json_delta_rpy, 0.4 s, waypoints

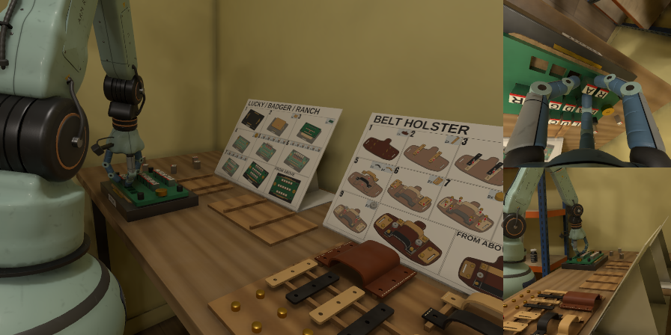R 224 309 62, 3 21 -98, 13 97 21, 26, tips 0 -21 146, 19 10 147, -19 10 147. Base. Camera -113 -524 337, 68 68 -27, 71 -70 3

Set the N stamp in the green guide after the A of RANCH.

{"arm": {"position": {"x": -1.3, "y": -9.8, "z": 48.2}, "thumb": {"thumb_x": 0.0, "thumb_y": -0.2, "thumb_z": 0.0}, "index": {"index_x": -0.2, "index_y": -0.3, "index_z": 0.0}, "middle": {"middle_x": -0.2, "middle_y": 0.0, "middle_z": 0.0}}, "base": {"forward": 0.1, "left": 0.1, "turn_left": 0.0}}
